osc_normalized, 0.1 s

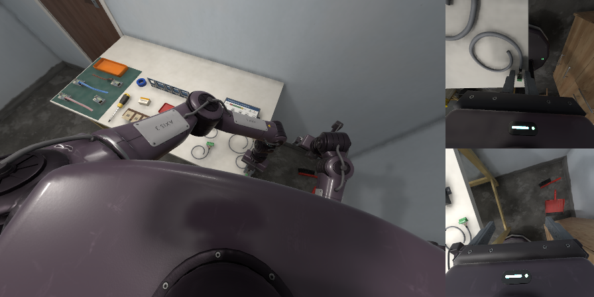R 439 -289 151, 32 -12 -94, -34 -94 0, 110. L 323 -69 16, -34 12 -93, -34 -94 0, 20. Camera 112 11 752, 38 9 -92, 23 -97 0

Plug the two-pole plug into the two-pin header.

[0.000, 0.000, 0.000, 0.000, 0.000, 0.000, -1.00, 0.000, 0.000, 0.000, 0.000, 0.000, 0.000, 1.00]
